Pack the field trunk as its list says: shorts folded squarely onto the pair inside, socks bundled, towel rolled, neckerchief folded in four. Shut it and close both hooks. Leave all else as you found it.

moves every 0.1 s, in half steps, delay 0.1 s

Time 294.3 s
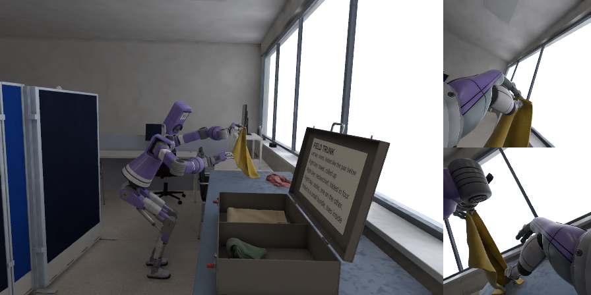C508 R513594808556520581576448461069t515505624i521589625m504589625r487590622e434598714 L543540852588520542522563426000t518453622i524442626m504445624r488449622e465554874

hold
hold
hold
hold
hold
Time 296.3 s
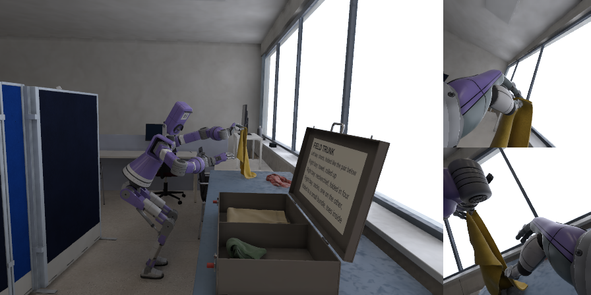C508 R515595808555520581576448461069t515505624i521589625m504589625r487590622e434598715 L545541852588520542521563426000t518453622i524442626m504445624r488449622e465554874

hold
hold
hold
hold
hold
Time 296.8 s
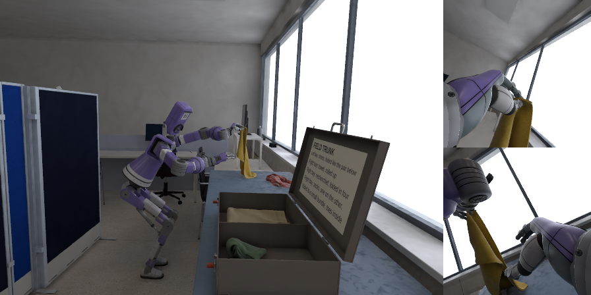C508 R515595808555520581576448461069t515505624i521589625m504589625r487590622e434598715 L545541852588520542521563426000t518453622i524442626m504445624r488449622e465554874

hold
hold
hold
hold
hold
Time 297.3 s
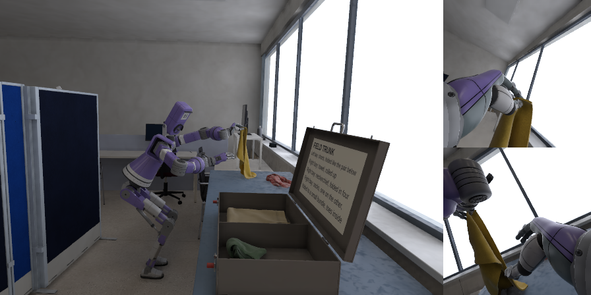C508 R515595808555520581576448461069t515505624i521589625m504589625r487590622e434598715 L545541852588520542521563426000t518453622i524442626m504445624r488449622e465554874

hold
hold
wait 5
R499504508500504500500
R497508520502508500500
R494514532502514498500
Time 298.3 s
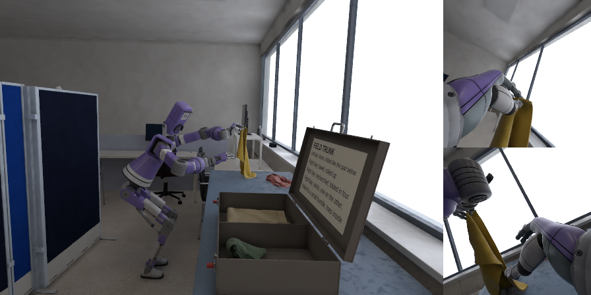C508 R515595809556520580576448460069t515505624i521589625m504589625r487590622e435598715 L545541852588520542521563426000t518453622i524442626m504445624r488449622e465554874

R493516540504520498500
R493520548504522498500
R492522554504524498500e547548570
R492524554504526498500e544550579
R492522552506524498500e538548583
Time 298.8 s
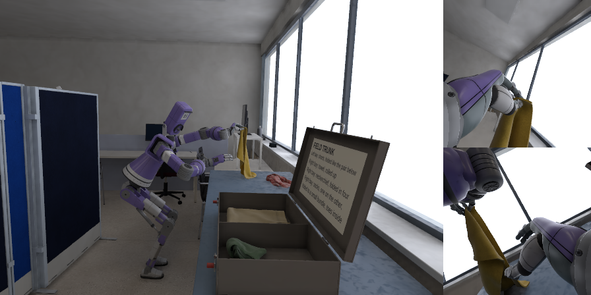C508 R514599819570517570567449446069t515505624i521589625m504589625r487590622e445609728 L545541852588520542521563426000t518453622i524442626m504445624r488449622e465554874

R493522546504522500500e528544578
R493516540504518500500e521536570
R496512532502514498500e514526555
R497508520502510498500
R497504510
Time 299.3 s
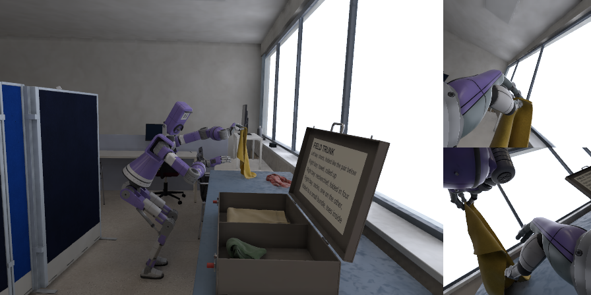C508 R512604830581514556555450433069t515505624i521589625m504589625r487590622e452619747 L545541852588520542521563425000t518453622i524442626m504445624r488449622e465554874

hold
hold
hold
hold
R501500492494500502500t500502500i500499500m500499500r500495500 L494502504502504502500e495488518
R501498484490498503500t501511500i500494500m500497500 L485506507502508506500e490476533
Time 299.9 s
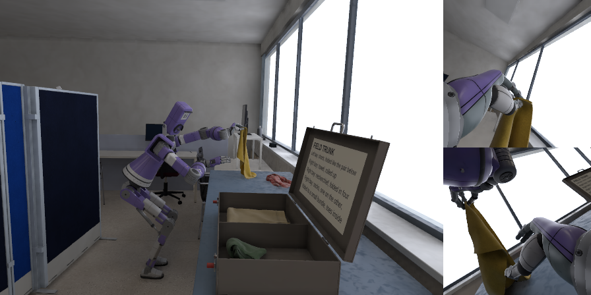C508 R512605831583514555554450432069t515505624i521589625m504589625r487590622e452620749 L545541852588520542521563425000t518453622i524442626m504445624r488449622e465554874

R502496474484498503500t500503500i500497500m500498500r500499500 L475512514503514510500e486470551
R501494464480498505500t500507500i500496500m500497500r500499500 L469516516505518514500e483474565
R501494458476496504500t500498500i500499500m500497500 L463518519505520518500
R501494456472496504500m500498500 L458520521505522518500
R501494454471496506500 L454524523505524518500
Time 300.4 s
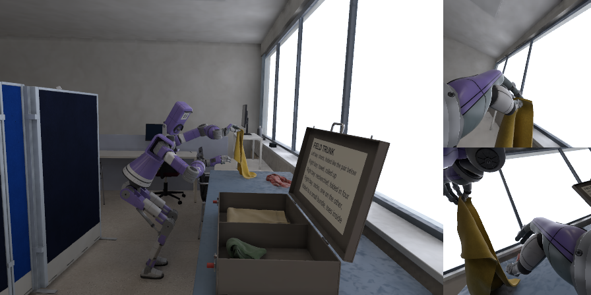C508 R512604822581527553557441443058t515511624i521584625m504585625r487586622e450614739 L537545855591529529502568426000t518453622i524442626m504445624r488449622e462548888

R503492456471496506500t500501500i500498500m500497500r500498500e484452447 L454526525507524519500
R503492458473496506500t500506500i500497500m500498500r500497500e484452451 L456526523507524519500
R505492462475496506500t500502500i500498500m500498500r500498500e481458455 L461526519507524519500
R504492468479496507500t500507500i500496500m500498500r500498500e483464465 L467522514507524515500
R504492474483496507500t500499500i500500501m500499500 L473518512509526513500
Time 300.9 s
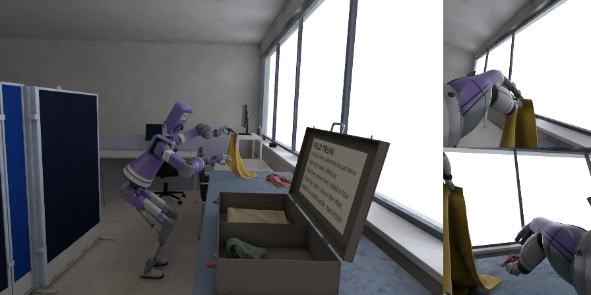C508 R513603811577544547563433461054t515513624i521582625m504583625r487583622e445603726 L525553860590543511475570434000t518453622i524442626m504446624r488449622e455548908

R504494478485496507500t500498500i500501500 L477518510509526513500e464504556
R506494478485496507500 L477518510509526513500e462508555
R506494478486496505500 L475520510509528513500e462522557
R506492476486496505500 L473522510509528513500e462532559
R506492478487496507500 L473524510509526511500
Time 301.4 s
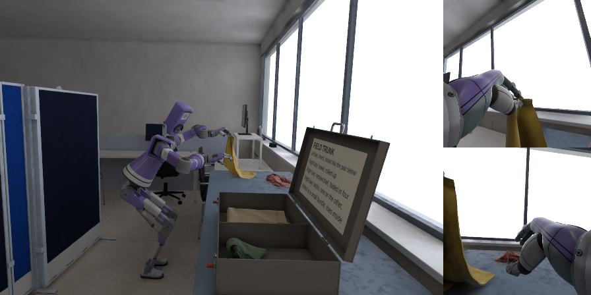C508 R514601805572554543568432473055t515512624i521582625m504582625r487582622e441596719 L518558862585552493452571449000t518453622i524442626m504446624r488449622e445551924

R506492478487496507500 L473524510509528511500
R506492478485496507500 L473524510511528513500e452532551
R503492480485496507500 L473522510509528513500e452538547
R505492480485496507500 L475522510509528511500
R505492482486496505500 L475524510509528511500
